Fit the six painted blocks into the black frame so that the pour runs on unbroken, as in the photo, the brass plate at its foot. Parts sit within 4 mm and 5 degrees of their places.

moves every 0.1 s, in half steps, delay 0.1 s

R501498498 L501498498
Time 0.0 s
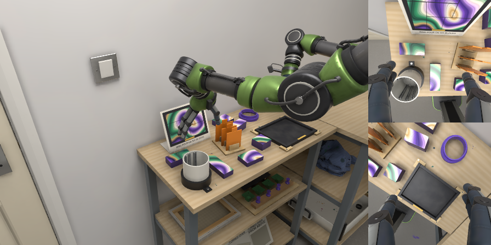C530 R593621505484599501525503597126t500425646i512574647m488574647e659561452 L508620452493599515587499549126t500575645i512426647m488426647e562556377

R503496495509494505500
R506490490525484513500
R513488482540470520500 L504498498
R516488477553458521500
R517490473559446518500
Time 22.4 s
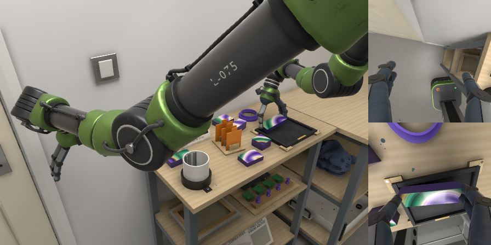C530 R587645506519598489584489553112t500436646i512565647m488566648e604571437 L420620406490599513577499564126t500575645i512426647m488426647e485556342

R502500497478496501500
R500498496
R500498496496500500500
hold
hold
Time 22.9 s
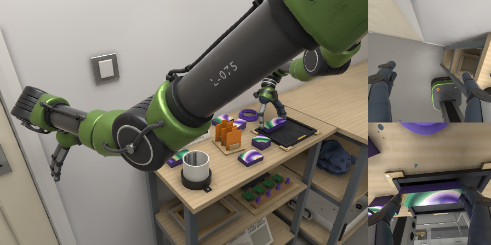C530 R588647505519594473582500557112t500436646i512565647m488566648e603562450 L420620406490599513577499564126t500575645i512426647m488426647e485556342

hold
hold
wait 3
R500496496
hold
R500496496
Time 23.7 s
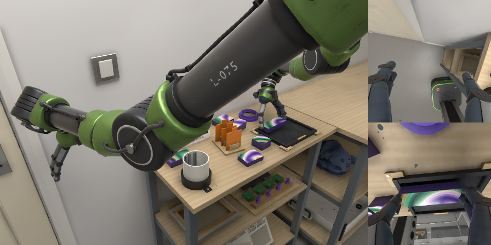C530 R587646505520594472582500557112t500436646i512565647m488566648e603562451 L420620406490599513577499564126t500575645i512426647m488426647e485556342

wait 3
R499496497
R498494499502502501500
R497496498
R499500497
R499506497
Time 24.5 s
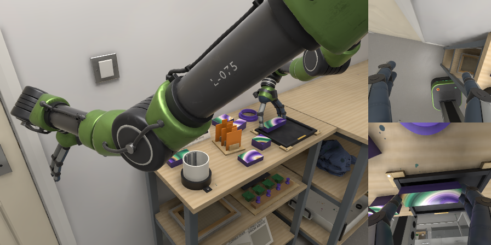C530 R587646505519594472582500557112t500436646i512565647m488566648e603562450 L420620406490599513577499564126t500575645i512426647m488426647e485556342

R501508498
R498508499
R497508498
R497506498502500501500
R499504497
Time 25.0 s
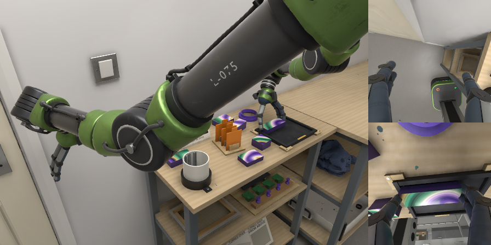C530 R587648505519594472582500557112t500436646i512565647m488566648e603561452 L420620406490599513577499564126t500575645i512426647m488426647e485556342

hold
hold
R499498497
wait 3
Rt500531502i500475503m500474503
Rt500512502i500491502m500490502
Rt500499500i500501500m500501500
Rt500498500i500502500m500502500
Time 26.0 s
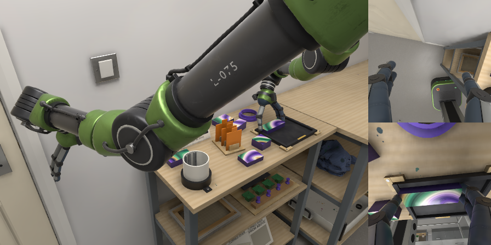C530 R586649505519594473582500557114t500436646i512566647m488567647e602561452 L420620406490599513577499564126t500575645i512426647m488426647e485556342

Rt500497500i500503500m500503500
Ri500502501m500502501
Rm500500501
Rt500497500m500499500
R502496497t500496500i500500499m500500499
R501476498502500501500i500500499
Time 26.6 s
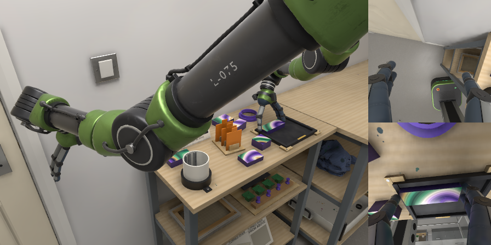C530 R586649505519594473582500557122t500431646i512570648m488569648e602561452 L420620406490599513577499564126t500575645i512426647m488426647e485556342

R499452497507500504500t500503499i500499499m500499499
R495446497524498510500t500511500i500491500m500490500
R490458494543498517500i500489500m500489500
R484470492563496524500t500510500i500489500m500489500
R479476492575496530500t500504499i500497499m500496499
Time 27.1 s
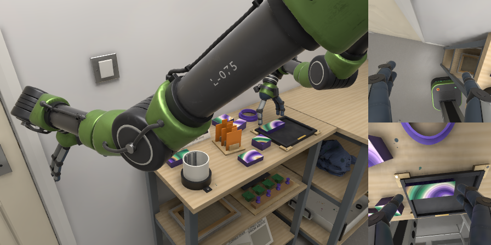C530 R585641506512599489582496557104t500439646i512561647m488560647e604569440 L420620406490599513577499564126t500575645i512426647m488426647e485556342

R473480495583494532500t500503500i500497500m500497500
R468484499587494535500t500506501i500495501m500495501
R458484503587494537500t500501500i500498500m500499500 L501498498
R449486506585492538500t500506500i500496500m500496500
R422484516570492536500t500498499i500501499m500501499
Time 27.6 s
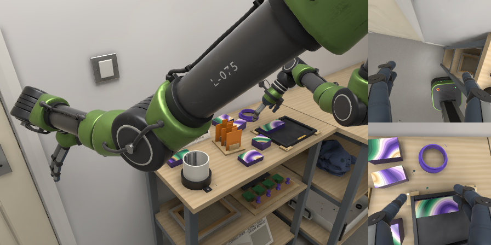C530 R577638507487587548583483554093t500445646i512555647m488555647e609581407 L420620406490599513577499564126t500575645i512426647m488426647e485556342

R394484527551490531500
R369488537521488523500
R361494543493486512500
R371502542465486500500m500501500
R388508537445486490500
